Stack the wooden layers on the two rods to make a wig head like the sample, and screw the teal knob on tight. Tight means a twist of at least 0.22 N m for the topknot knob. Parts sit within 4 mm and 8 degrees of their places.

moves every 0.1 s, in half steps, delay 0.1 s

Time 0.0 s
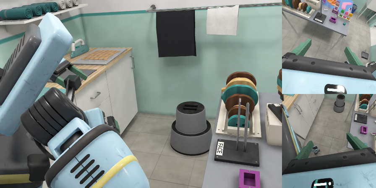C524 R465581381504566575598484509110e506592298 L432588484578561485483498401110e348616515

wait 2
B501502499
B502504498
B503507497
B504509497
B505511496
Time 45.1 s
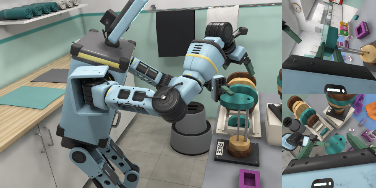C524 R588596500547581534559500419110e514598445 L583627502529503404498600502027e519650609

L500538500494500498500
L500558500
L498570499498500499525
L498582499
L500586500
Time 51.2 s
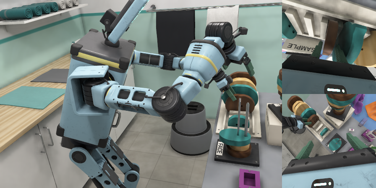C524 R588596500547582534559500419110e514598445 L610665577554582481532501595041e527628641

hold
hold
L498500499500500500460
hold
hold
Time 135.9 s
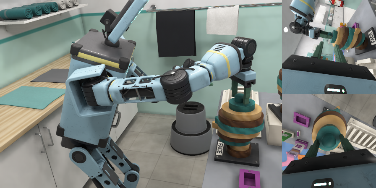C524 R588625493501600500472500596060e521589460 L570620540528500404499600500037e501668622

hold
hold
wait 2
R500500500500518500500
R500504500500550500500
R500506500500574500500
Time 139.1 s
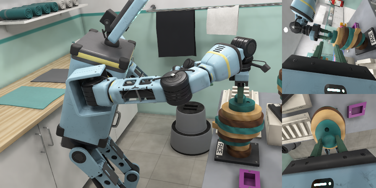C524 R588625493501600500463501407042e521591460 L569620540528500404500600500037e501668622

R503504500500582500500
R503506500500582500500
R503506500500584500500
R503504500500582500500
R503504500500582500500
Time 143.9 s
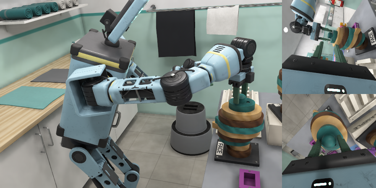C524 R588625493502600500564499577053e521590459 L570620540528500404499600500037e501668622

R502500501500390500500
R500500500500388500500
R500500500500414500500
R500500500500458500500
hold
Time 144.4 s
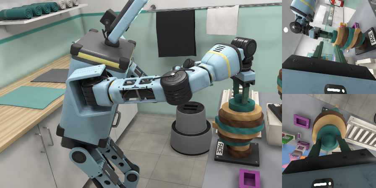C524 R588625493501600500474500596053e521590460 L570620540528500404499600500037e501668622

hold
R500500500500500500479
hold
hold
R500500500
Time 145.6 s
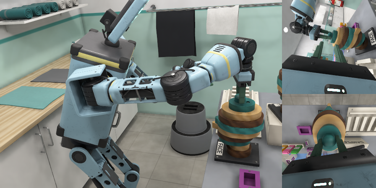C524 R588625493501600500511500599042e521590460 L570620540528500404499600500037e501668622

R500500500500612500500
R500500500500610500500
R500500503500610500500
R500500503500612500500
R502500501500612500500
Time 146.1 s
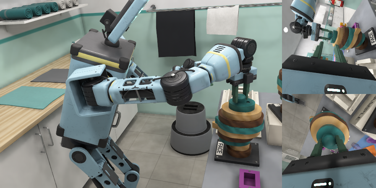C524 R588625492501600500595499532042e521591460 L569620540528500404499600500037e501668622

R502500501500610500500
R502500501500610500500
R502500501500610500500
R502500501500610500500
R502500501501612498500
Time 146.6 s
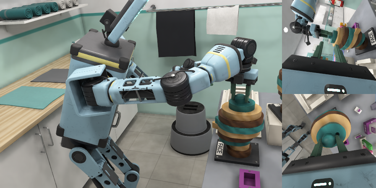C524 R588625493501600500576499435042e521591460 L569620540528500404499600500037e501668622

R502500501501610498500
R502500501500610500500
R502500501500612500500
R503500500500612500500
R503500500500610500500
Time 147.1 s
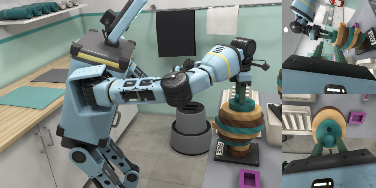C524 R588625493501600500484500401042e521592460 L569620540528500404499600500037e501668622

R503500500500610500500e500494500
R503500500500610500500
R503500500500612500500
R503500500500610500500e497492500
R503500500500612500500
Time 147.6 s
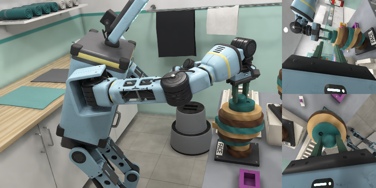C524 R588625493501600500407501463042e521591460 L569620540528500404499600500037e501668622

R501500498500610500500e497488498
R501500498500612500500
R501500498500604500500
R501500498500566500500
R500500500500524500500
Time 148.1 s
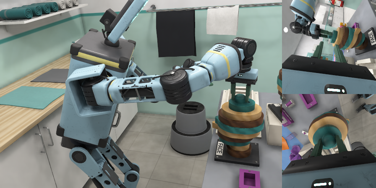C524 R588625493501600500419501559042e521589460 L570620540528500404499600500037e501667622

hold
hold
R500500500500500500511
hold
hold
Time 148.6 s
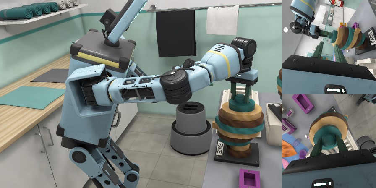C524 R588625493501600500426501567052e521589460 L570620540528500404499600500037e501667622

hold
R500500500500492500500
R500500500500454500500
R500498500500414500500
R500498500500394500500
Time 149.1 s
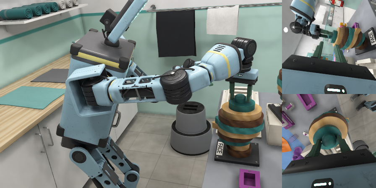C524 R588625493501600500413501548053e521589460 L570620540528500404499600500037e501667622

R500500500500390500500
R500500500500390500500
R500500500500388500500
R500500500500388500500
R500500500500388500500
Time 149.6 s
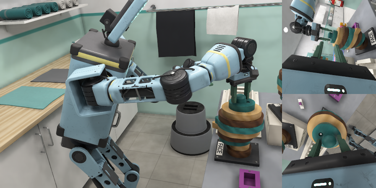C524 R588625493501600500413501450053e521589460 L570620540528500404499600500037e501667622

R500500500500390500500
R500498500500390500500
R500498500501390498500
R500498500501390498500
R500500500500388500500
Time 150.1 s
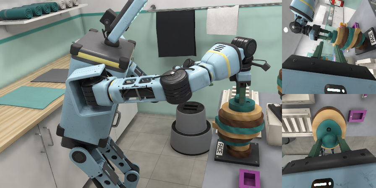C524 R588625493501600501497501400053e521589460 L570620540528500404499600500037e501667622

R500500500498390499500
R500500500498390499500
R501500498500388500500
R501500498500390500500
R500500500500390500500
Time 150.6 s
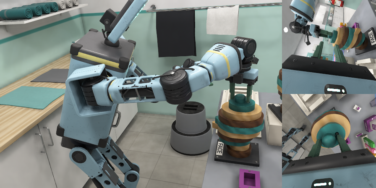C524 R588625493502600500578499438053e521589460 L570620540528500404499600500037e501667622

R500500500500390500500
R500500500499390502500
R500500500499388502500
R500498500500390500500
R500498500500390500500
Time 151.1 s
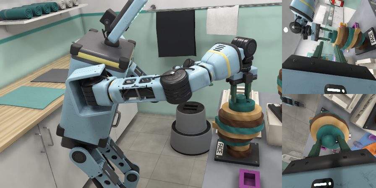C524 R588625493501600500590499544053e521589460 L570620540528500404499600500037e501667622

R500500500500388500500
R500500500500388500500
R500500500500390500500
R500500500500390500500
R500500500500398500500
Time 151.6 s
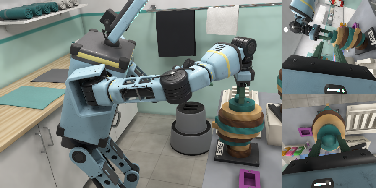C524 R588625493501600500518499598053e521589460 L570620540528500404499600500037e501667622

R500500500500436500500
R500500500500476500500
hold
R500500500500500500479
hold
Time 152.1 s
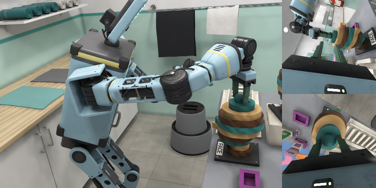C524 R588625493501600501469500595053e521589460 L570620540528500404499600500037e501667622

hold
hold
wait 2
R500500500500546500500
R500500500500592500500
R500500500500610500500
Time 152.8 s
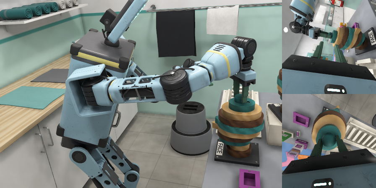C524 R588625493501600501482500598043e521589460 L570620540528500404499600500037e501667622

R500500500500610500500
R500500500500612500500
R500500500500612500500
R500500500500610500500
R500500503500610500500
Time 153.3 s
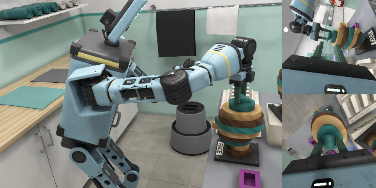C524 R588625493502600500575499567043e521589460 L570620540528500404499600500037e501667622

R500500503500610500500
R502500501500610500500
R502500501500612500500e498494499
R502500501500612500500
R502500501501610498500
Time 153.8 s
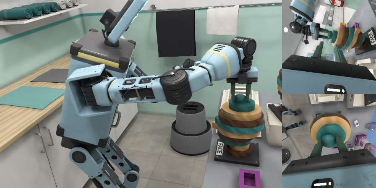C524 R588625492501600500596499470043e521589460 L569620540528500404500600500037e501668622

R502500501501610498500
R502500501500612500500
R502500501500610500500
R502500501501610498500
R502500501501610498500
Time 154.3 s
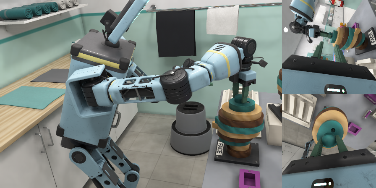C524 R588625493501600500524500403043e521589460 L569620540528500404500600500037e501668622

R503500500500612500500
R503500500500612500500
R503500500501610498500
R503500500500610500500
R503500500500610500500
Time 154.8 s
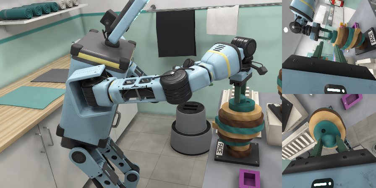C524 R588625493501600500429501429043e521589460 L569620540528500404499600500037e501668622

R503500500500612500500
R503500500500612500500
R501500498500612500500
R501500498500612500500
R501500498500602500500
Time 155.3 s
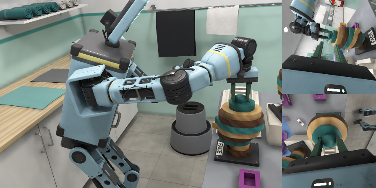C524 R588625493501600500403501524043e521590460 L569620540528500404499600500037e501668622

R500500500500564500500
R500500500500526500500
hold
hold
R500500500500500500510
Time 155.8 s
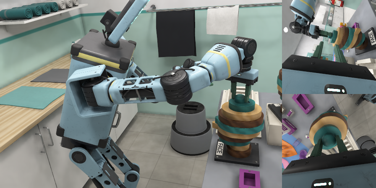C524 R588625493501600500426500568043e521590460 L570620540528500404499600500037e501668622

hold
hold
hold
R500500500500492500500
R500500500498454499500
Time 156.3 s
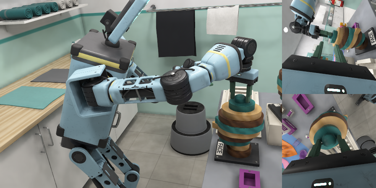C524 R588625493501600501426500567053e521590460 L570620540528500404499600500037e501668622

R500500500498412499500
R500500500500394500500
R501500498500390500500
R500500500500390500500
R500500500500388500500
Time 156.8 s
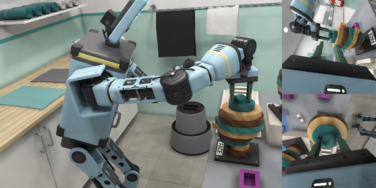C524 R588625493502600500401502490053e521590460 L570620540528500404499600500037e501668622

R500500500500388500500
R500500500500390500500
R500500500500390500500
R500500500500390500500
R500500500500388500500
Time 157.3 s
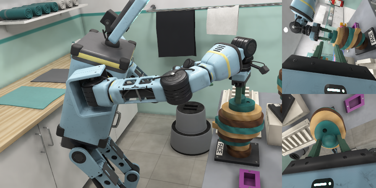C524 R588625493501600501457501410053e521590460 L570620540528500404499600500037e501668622

R500500500498388499500
R500500500498390499500
R500500500500388500500
R500500500500390500500
R500500500500390500500
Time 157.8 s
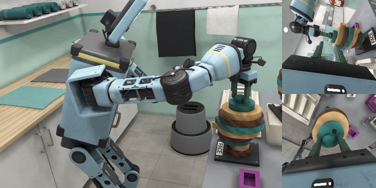C524 R588625493501600500556499417053e521590460 L570620540528500404499600500037e501668622

R500500500500390500500
R500500500500388500500
R500500500500390500500
R500500500500390500500
R500500500500388500500
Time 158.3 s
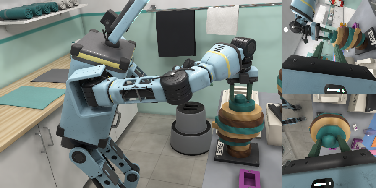C524 R588625493502600500600498505053e521590459 L570620540528500404499600500037e501668622

R500500500500390500500
R500500500500390500500
R500500500500390500500
R500500500498392499500
R500500500498390499500
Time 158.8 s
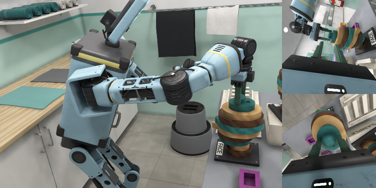C524 R588625493501600501548499588053e521590459 L570620540528500404499600500037e501668622

R501500498499388502500
R501500498499396502500
R500500500500434500500
hold
R500500500500496500500
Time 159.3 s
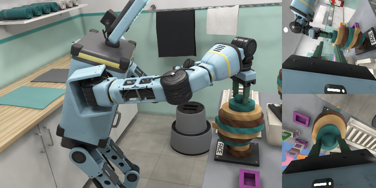C524 R588625493501600500470500595053e521590460 L570620540528500404499600500037e501668622

R500500500500500500479
hold
hold
R500500500
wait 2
R500500500500546500500e497492500
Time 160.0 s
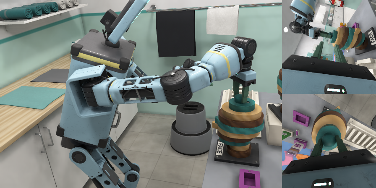C524 R588625493501600500469500595042e521590460 L570620540528500404499600500037e501668622

R500500500500592500500
R500500500500610500500
R500500500500610500500
R500500500500608500500
R500500500500610500500
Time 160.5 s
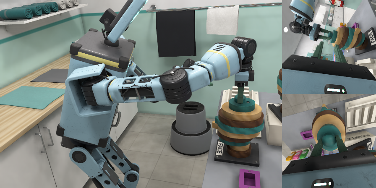C524 R588625493501600500542499591042e521589460 L570620540528500404499600500037e501667622

R500500500500610500500
R502500501500610500500
R502500501500610500500
R502500501500610500500
R502500501500610500500
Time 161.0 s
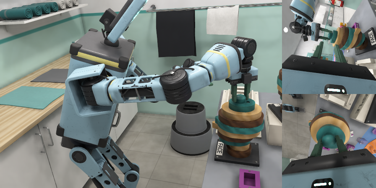C524 R588625493501600500599499512042e521589460 L569620540528500404499600500037e501667622

R502500501500612500500
R502500501500610500500
R502500501500612500500
R502500501501610498500
R502500501501610498500
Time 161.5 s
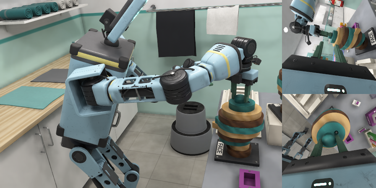C524 R588625493501600500569499428042e521589460 L569620540528500404500600500037e501667622

R502500501500610500500
R502500501500612500500
R503500500500610500500
R503500500500612500500
R503500500500610500500
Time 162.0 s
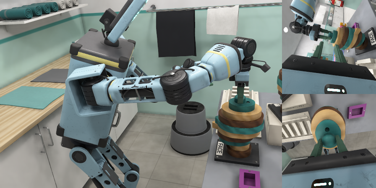C524 R588625493501600500474500404042e521590460 L569620540528500404499600500037e501667622

R503500500500610500500e498494499
R503500500500610500500
R503500500500612500500
R503500500500612500500
R501500498500612500500
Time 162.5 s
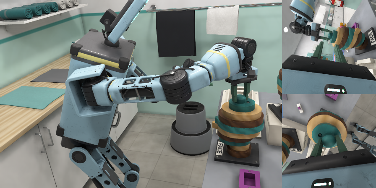C524 R588625493501600500402501482042e521589460 L569620540528500404500600500037e501667622

R501500498500610500500
R501500498500602500500
R500500500500566500500
hold
R500500500500504500500
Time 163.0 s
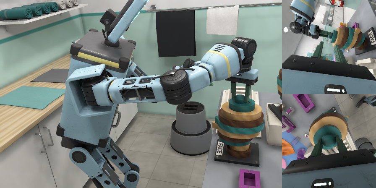C524 R588625493501600500424501565042e521589460 L570620540528500404499600500037e501667622

hold
hold
R500500500500500500511
hold
hold
hold
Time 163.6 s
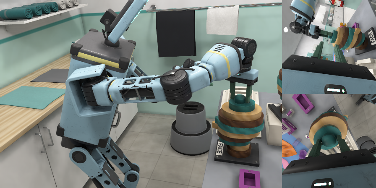C524 R588625493501600500426501567053e521589460 L570620540528500404499600500037e501667622

R500500500500492500500
R500500500500454500500
R500500500500414500500
R500500500500394500500
R500500500500388500500
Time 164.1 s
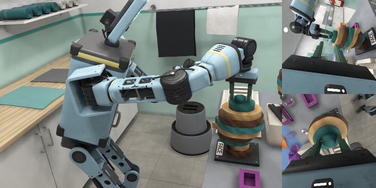C524 R588625493501600500408501540053e521589460 L570620540528500404499600500037e501667622

R500500500500390500500
R500500500498390499500
R500500500498388499500
R500500500500390500500
R501500498500390500500
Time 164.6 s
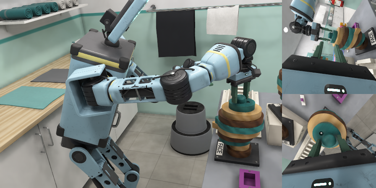C524 R588625493501600500419501441053e521589460 L570620540528500404499600500037e501667622

R500500500500388500500
R500502500500390500500
R500502500500390500500
R500500500500390500500
R500500500500388500500
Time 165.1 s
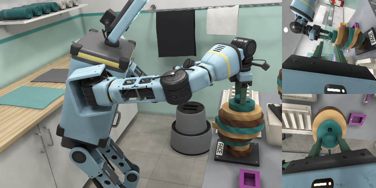C524 R588625493501600500508500400053e521590460 L570620540528500404499600500037e501667622

R500500500500388500500
R500500500500390500500
R500500500500390500500
R500500500500390500500
R500500500500390500500
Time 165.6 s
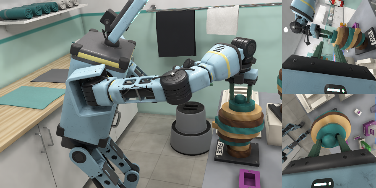C524 R588625493501600500590499456053e521590460 L570620540528500404499600500037e501667622

R500500500500390500500
R500500500500390500500
R500500500500390500500
R500500500500390500500
R500500500500390500500
